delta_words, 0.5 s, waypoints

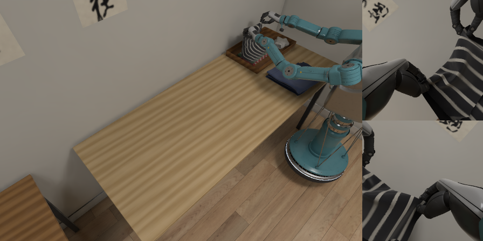R 594 1005 1763, -56 70 44, -55 -71 44, 0, tips 16 42 122, 22 54 124, 4 56 124. L 452 1032 1622, -37 71 60, 37 71 -60, 0, tips 16 -41 123, 21 -55 125, 5 -55 124. Base. Camera 1223, -1 78 63, 100 2 0

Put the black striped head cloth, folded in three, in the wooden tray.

R left 12 down 24 away 11 tipaway 3 tipleft 4t501513495i499491496m501497499 L left 11 down 20 away 10 tipaway 4 tipleft 2t501485494i498512495m500503499 B500500500
